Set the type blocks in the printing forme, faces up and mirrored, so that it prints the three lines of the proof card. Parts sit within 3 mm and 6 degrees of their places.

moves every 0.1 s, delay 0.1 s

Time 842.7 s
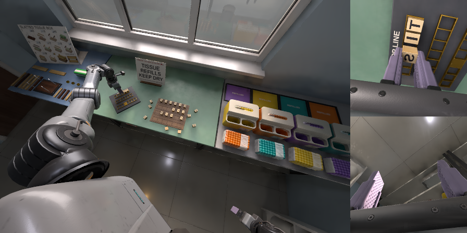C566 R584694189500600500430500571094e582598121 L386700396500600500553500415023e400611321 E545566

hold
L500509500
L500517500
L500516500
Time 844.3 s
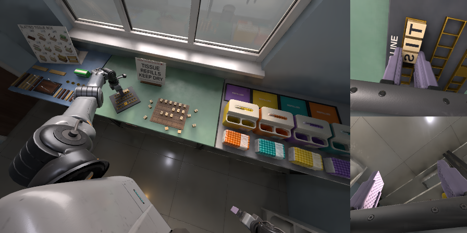C566 R584694189500600500430500571094e582598121 L386708396500600500553500415036e403611323 E545566

hold
hold
L500494500
L501484500e494506493
L501480499500503500500e493509490
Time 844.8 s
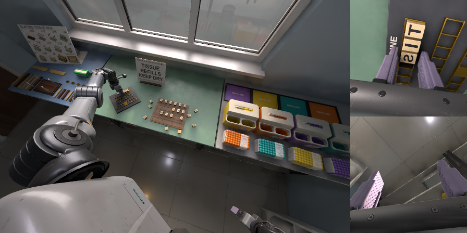C566 R584694189500600500430500571094e582598121 L386706396500600500553500415036e401612321 E545566

L504485495500510500500e494508491
L508492490499520500500e495507492
L512497487499529499500
L515500485500535499500
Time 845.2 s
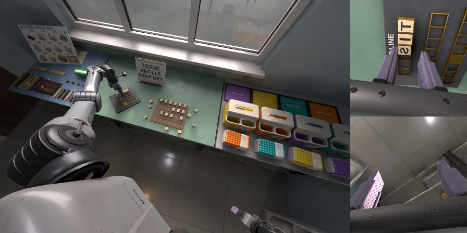C566 R584694189500600500430500571094e582598121 L389700394500600500533500405036e399616317 E545566

L517501483500540500500
L518501481499541500500
L518500482499541500500
L518500482499542499500
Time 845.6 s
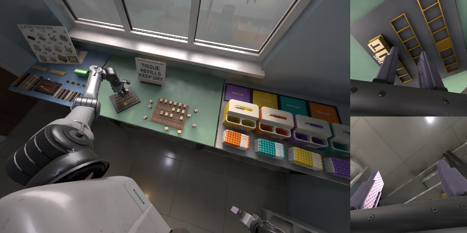C566 R584694189500600500430500571094e582598121 L397700385499600500465500406036e396621311 E545566

L518501482499542499500e490504489
L518500482500542500500e485499490
L518500482500542500500e481493492
L518500483499542500500e478485496
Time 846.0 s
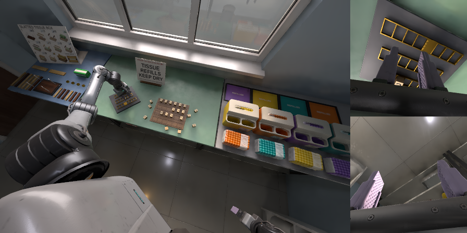C566 R584694189500600500430500571094e582598121 L405700377499600500415500447036e390620306 E545566

L518500483499541499500e476477501
L517499483500541499500e476470504
L517499482500542499500e478465508
L518500482499542499500e485469510
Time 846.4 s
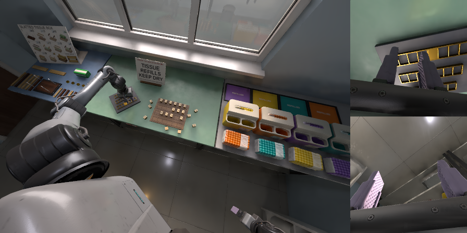C566 R584694189500600500430500571094e582598121 L411700370499600500400499500036e379608308 E545566

L518500482499542500500e491480506
L518500483500542500500e494487502
L518500482500542499500
L518500483500541499500
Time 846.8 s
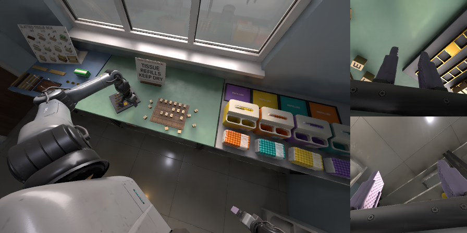C566 R584694189500600500430500571094e582598121 L419700361499600500421499561036e377601310 E545566

L518500483500541500500
L518500482500542500500
L518500482500542500500
L517500482500541500500
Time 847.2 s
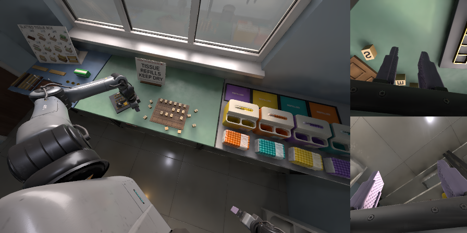C566 R584694189500600500430500571094e582598121 L427700353500600500473500596036e377598312 E545566

L517499483500541499500
L517500483499540499500
L516500484500538500500
L514500487500532500500
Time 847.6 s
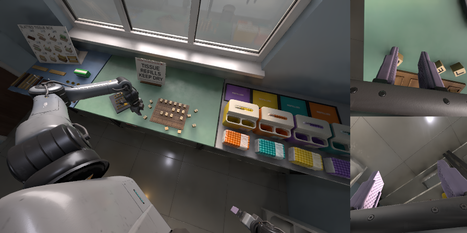C566 R584694189500600500430500571094e582598121 L435700345500600500535500594036e378597314 E545566

L510502490500524500500
L507504493500516500500
L504505496500509500500
L501504498
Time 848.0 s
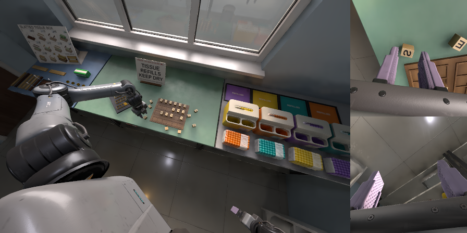C566 R584694189500600500430500571094e582598121 L439701341500600500564500577036e379599314 E545566

L500502500
hold
hold
hold
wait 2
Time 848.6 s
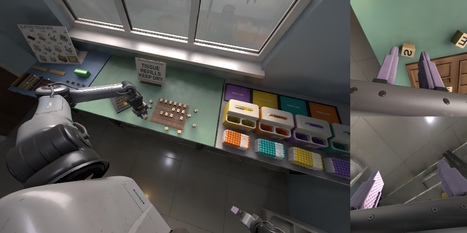C566 R584694189500600500430500571094e582598121 L439702341500600500565500576036e379599314 E545566

L499500500
hold
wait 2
L500512500500501500500
L500523500500502500500
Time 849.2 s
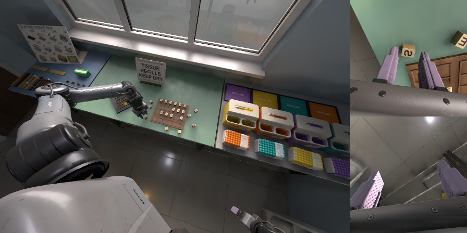C566 R584694189500600500430500571094e582598121 L439702341500600500565500576036e380601313 E545566

L501521500500502500500
L500512500
L500505501
hold
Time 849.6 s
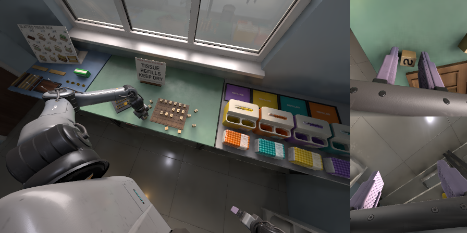C566 R584694189500600500430500571094e582598121 L439710341500600500566500575036e381605312 E545566

hold
L500500499500500500464
L500500500
hold
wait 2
